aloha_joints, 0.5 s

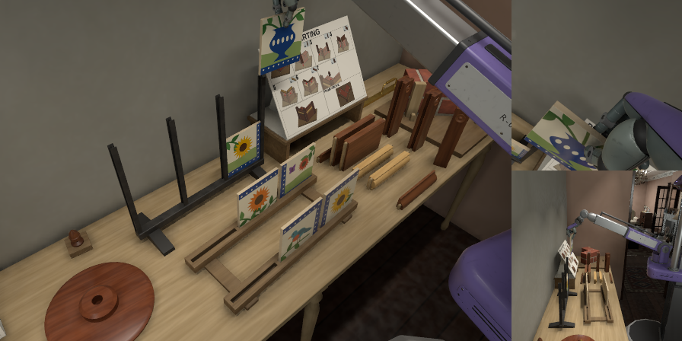R joints -16 111 251 -2 -75 2, 809 232 510, -2 -2 -100, 97 24 -2, 3, tips 15 36 121, 22 54 121, 5 55 122, -8 29 70, -16 29 62. Torso joints 708. Base. Camera -88 702 904, 67 -30 -68, -40 -92 0
[-0.286, 1.930, 0.251, -0.040, -1.308, 0.035, 0.04, 0.015, 0.036, 0.121, 0.022, 0.054, 0.121, 0.005, 0.055, 0.122, -0.008, 0.029, 0.070, -0.016, 0.029, 0.062, 0.708, 0.000, 0.000, 0.000]

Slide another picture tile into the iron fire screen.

[-0.216, 1.909, 0.293, -0.015, -1.282, -0.030, 0.00, 0.018, 0.062, 0.108, 0.020, 0.042, 0.116, 0.005, 0.043, 0.115, -0.008, 0.029, 0.067, -0.015, 0.030, 0.064, 0.708, 0.000, 0.000, 0.000]
